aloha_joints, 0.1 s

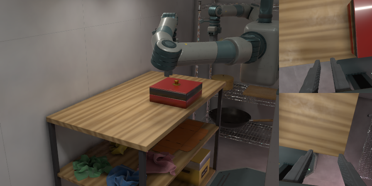R joints 120 65 -104 133 -71 91 64, 419 -318 227, 0 1 -100, 5 -100 -1, 64. L joints 93 65 -70 133 -74 105 71, 420 319 227, 0 0 -100, 1 -100 0, 26. Torso joints 633. Base. Camera -256 1650 637, 51 -80 -33, -85 -53 -1
[1.622, 1.128, -1.228, 2.320, -1.285, 1.834, 1.242, 0.20, 2.097, 1.141, -1.808, 2.321, -1.244, 1.596, 1.112, 0.50, 0.633, 0.000, 0.000, 0.000]

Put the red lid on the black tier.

[1.622, 1.128, -1.228, 2.320, -1.285, 1.834, 1.242, 0.20, 2.099, 1.145, -1.809, 2.318, -1.245, 1.605, 1.107, 0.50, 0.633, 0.000, 0.000, 0.000]
